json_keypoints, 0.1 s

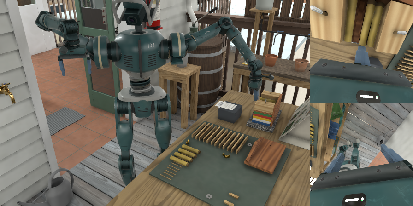R 351 -299 444, 0 0 -100, 0 -100 0, 110. L 142 684 133, 10 13 -99, 81 -59 0, 0. Base. Camera 1578 -10 920, -88 5 -47, 7 100 -3
{"right": {"points": [351.0, -298.9, 564.2, 351.0, -233.9, 444.2, 351.0, -363.9, 444.2]}, "left": {"points": [129.5, 668.4, 251.7, 149.7, 678.6, 133.5, 133.5, 690.4, 133.4]}, "base": [0.0, 0.0, 0.000]}

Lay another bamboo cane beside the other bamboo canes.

{"right": {"points": [350.5, -299.7, 564.2, 350.5, -234.7, 444.3, 350.6, -364.7, 444.2]}, "left": {"points": [127.8, 656.1, 292.6, 159.3, 658.6, 174.5, 121.3, 686.3, 174.3]}}
